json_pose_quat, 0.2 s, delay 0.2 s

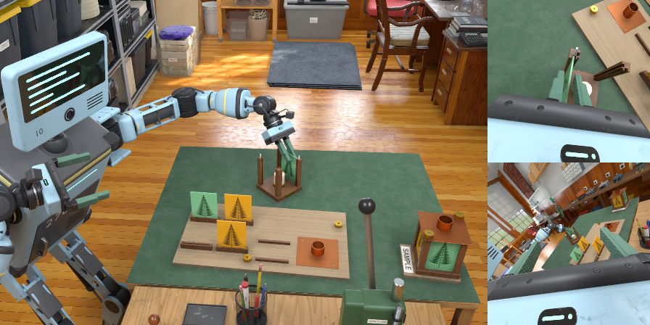R 405 -139 415, 48 87 -7, 81 -47 -35, 110. L 623 563 121, 61 -27 -75, -40 -91 0, 18. Base. Camera 1130 -783 1028, -39 75 -54, 89 45 -2
{"right": {"position": [0.405, -0.139, 0.415], "rotation": [0.448, -0.686, -0.252, -0.516], "gripper": 0.110}, "left": {"position": [0.623, 0.563, 0.121], "rotation": [0.073, 0.915, -0.194, 0.348], "gripper": 0.018}, "base": [0.000, 0.000, 0.000]}

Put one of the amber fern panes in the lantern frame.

{"left": {"position": [0.611, 0.557, 0.172], "rotation": [0.070, 0.916, -0.185, 0.350], "gripper": 0.030}}
